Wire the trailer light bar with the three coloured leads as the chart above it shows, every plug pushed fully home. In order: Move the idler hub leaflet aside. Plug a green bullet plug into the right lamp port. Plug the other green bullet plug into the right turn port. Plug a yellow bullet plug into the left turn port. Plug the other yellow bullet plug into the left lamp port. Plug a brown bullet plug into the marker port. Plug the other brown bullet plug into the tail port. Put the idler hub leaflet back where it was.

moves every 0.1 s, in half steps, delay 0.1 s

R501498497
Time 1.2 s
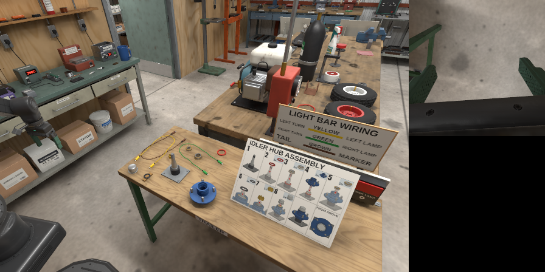C537 R301667458500600500402500520110e304544391

B500498500
B501493500
B501485500
B502477500
B502470500
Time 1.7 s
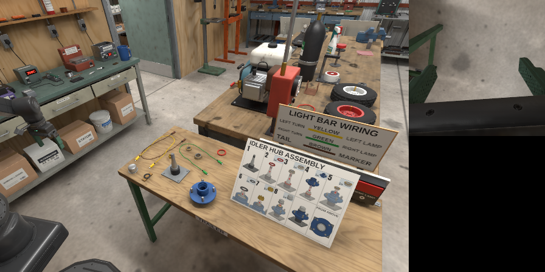C537 R305667457500600500402500520110e307544391

B503463500
R502500499 B504457500
B504451500
B504445500
B505440500
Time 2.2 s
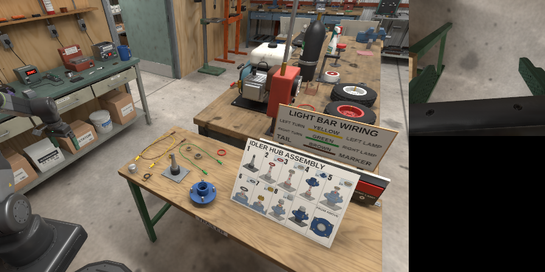C537 R328667455500600500402500520110e327544388

B505437500
B505434500
B505431500
B506428500
B506427500
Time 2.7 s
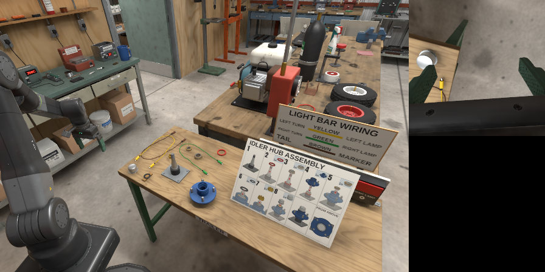C537 R363667450500600500402500520110e362544384

B506427500
B506429500
B506430500
B505432500
B505434500
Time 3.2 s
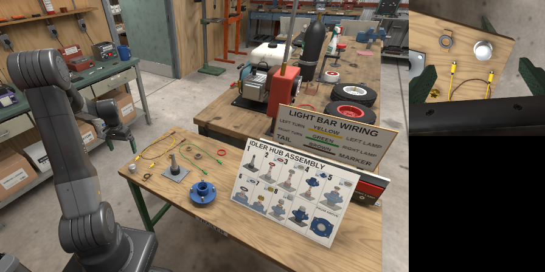C537 R402667445500600500402500520110e400544379

B505438500
B505443500
B504448500
B504454500
B503460500
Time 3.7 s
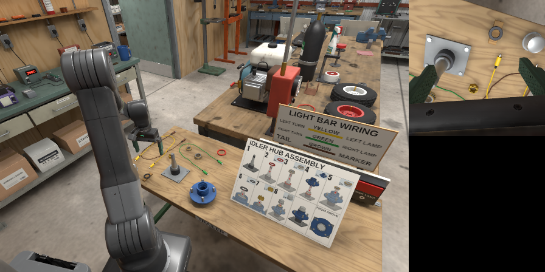C537 R433667441500600500402500520110e433544375

B503467500
B502474500
B502481500
B501488500
hold
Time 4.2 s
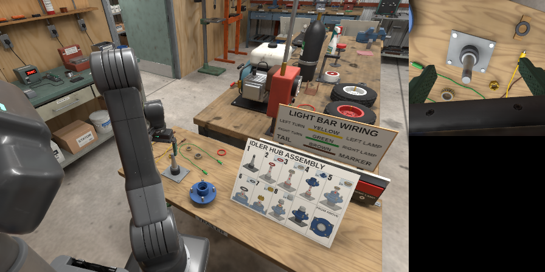C537 R448667440500600500402500520110e450544373

hold
hold
hold
hold
R527492491502510496460
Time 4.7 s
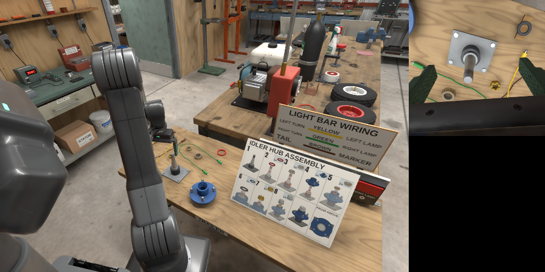C537 R448667440500600500402500520110e450544373

R554484482505520492460
R580478473507528491460
R594474470507534489460
R603474466507538484464
R602472465506538483500
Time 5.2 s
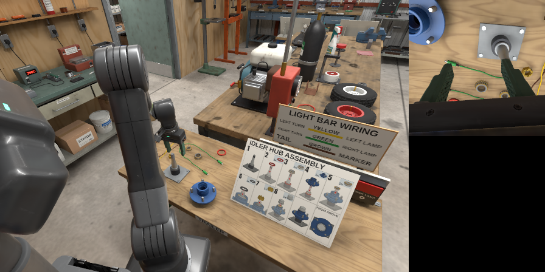C537 R469661433510599504411507546046e457540364

R602472465504538484500
R604472464504538484500
R605472465503538482500
R604472464500538481500
R603472462499538482500
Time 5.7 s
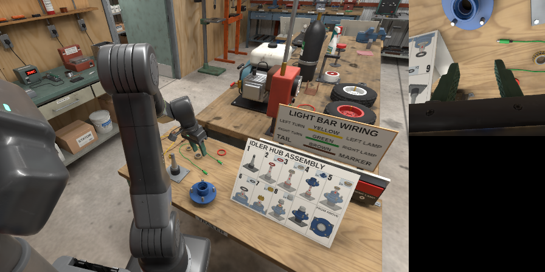C537 R497654424526597501434517574046e464537357

R601472463499536482500
R601472463497536483500
R603472462494536482500
R603470462494536482500
R601470463494536482500
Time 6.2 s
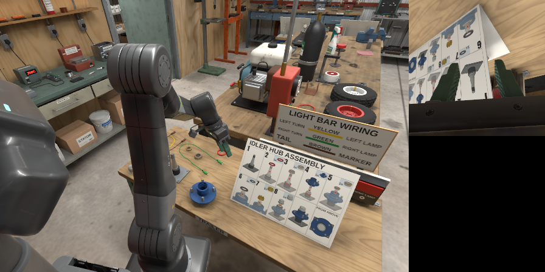C537 R524647415537592488465526590046e470537357

R600472461492536484500
R601472463491536485500
R601470466489536486500
R601470470489536486500
R602472476487538487500
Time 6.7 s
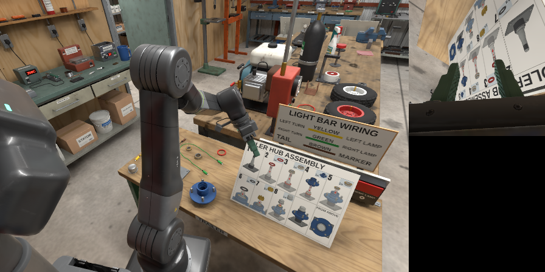C537 R551639406541585467501536593046e481540363

R602474488486540488500
R596478513484540489500
R585484538482540490500
R570494558483536491500
R554504568484532493500
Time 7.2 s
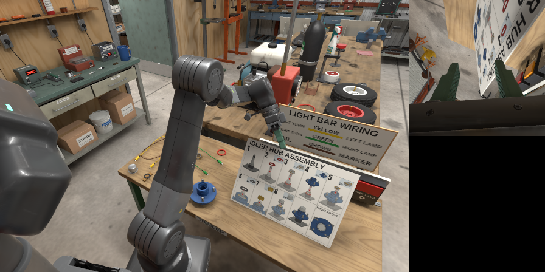C537 R574634410533576444534546582046e496551378

R532520553490522494500
R516532530493514497500
R503520510
R499506503
hold
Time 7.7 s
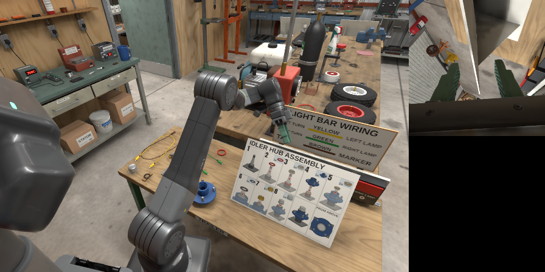C537 R580639419526571434547550573046e507567394

hold
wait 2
R496498498
R495498499
hold
hold
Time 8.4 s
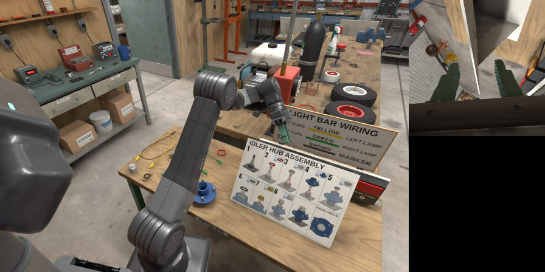C537 R580639420526571435547550573046e507567394

hold
R488512484
R478528471
R476538468
R479544473
R483542475
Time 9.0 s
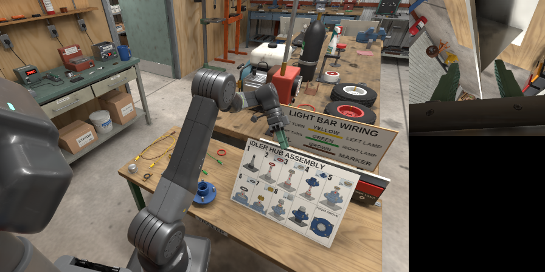C537 R577645415526571435547550573046e505565392

R486534480
R491520489500502500500
R495506496
hold
R498496497500500500460
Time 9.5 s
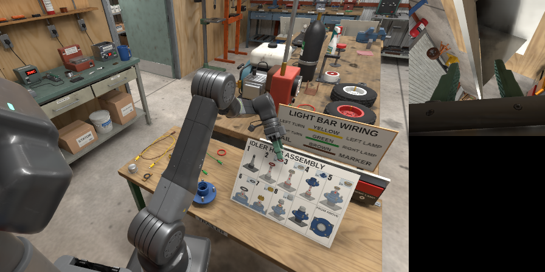C537 R574653411526571434547550572046e505565392

R498498497500500500460
R497498499500500500460
R497498499
R497498499500500500460
R499498498502500499477
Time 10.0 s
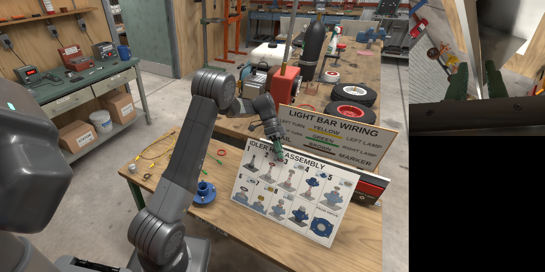C537 R574652411525571434547550572003e505565392

hold
hold
R496498498
hold
hold
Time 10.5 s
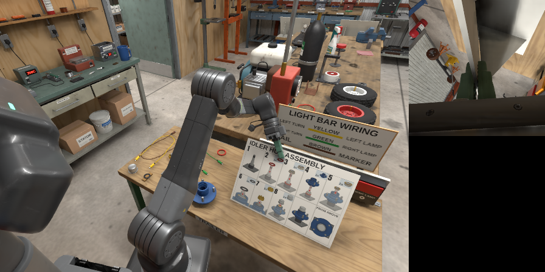C537 R574652411526571435547550573003e505565392

hold
R500480488
R501462471
R505462441
R507476414497498499500
R511488401
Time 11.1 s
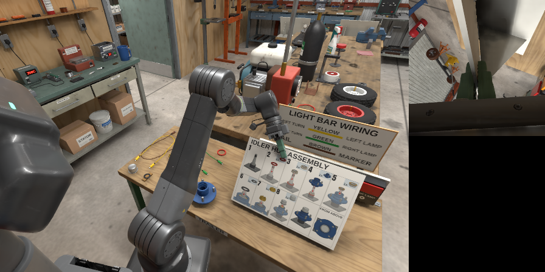C537 R576647403526572435547549573003e504558383

R510492399
R511496401
R509496402
R508496400497500499500
R507498403
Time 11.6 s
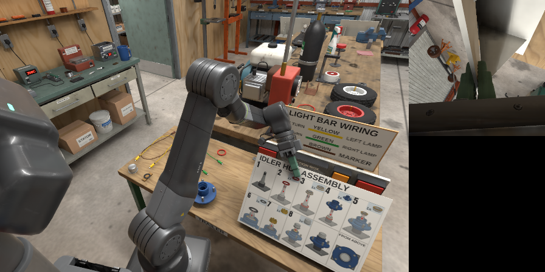C537 R579646376527571435546549573003e504550369

R506506420
R505512441
R502516468
R498516489
R497518499
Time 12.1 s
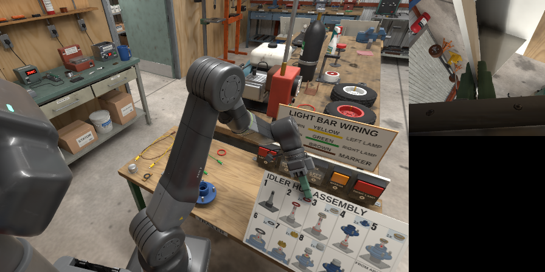C537 R582649360527571435546550573003e506548364

R497514499
R497508499
hold
hold
hold
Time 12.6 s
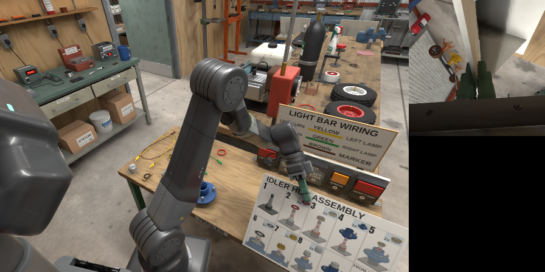C537 R581653360526571435546550573003e507550365

R498500497500500500540
R498498497500500500540
R496498498500500500540
R497498499500500500540
R497498499500500500540
R497498499500500500526
hold
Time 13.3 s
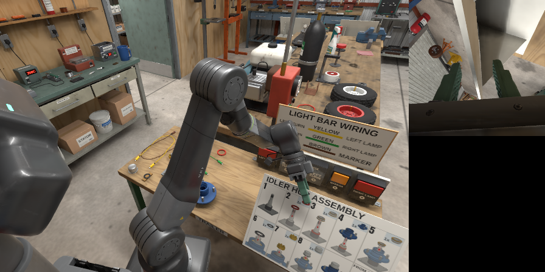C537 R581652360526571435546550573043e507550365

hold
hold
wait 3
R503478512502500499484
R505456532
R490454562505504497500
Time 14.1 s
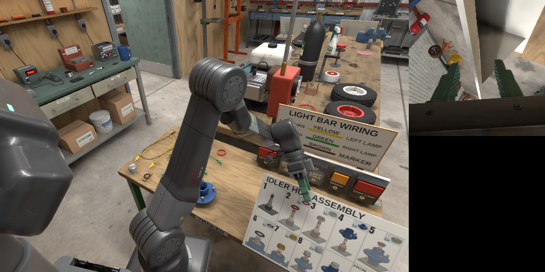C537 R582648363527571435546549574033e506549365

R471466585510506497500
R456488594511506496500
R446508593511506496500
R438524588511506496500
R435530586511506496500
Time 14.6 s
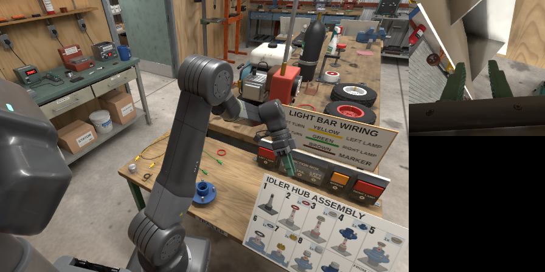C537 R572646385526576440552541575030e500549371

R434534584512506497500
R435536583512506497500
R436536580511506496500
R434536581511506496500
R434536581512504497500
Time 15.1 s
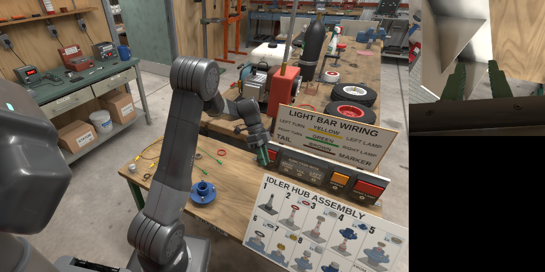C537 R555655407526580446557532576030e494552382

R434536581512504497500
R436536580511506496500
R434536581511506496500
R435536583511506496500
R437536582512506497500
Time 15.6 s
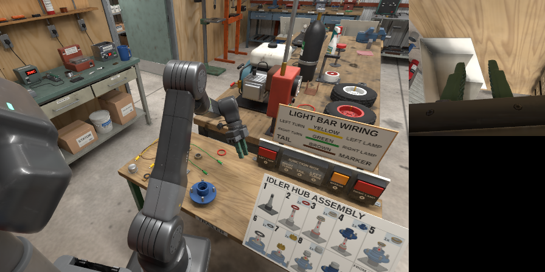C537 R536666432527585454562521575030e484560396

R437536582514504496500
R436534580513504495500
R436534580511504496500
R439536581511504496500
R440538580511504496500
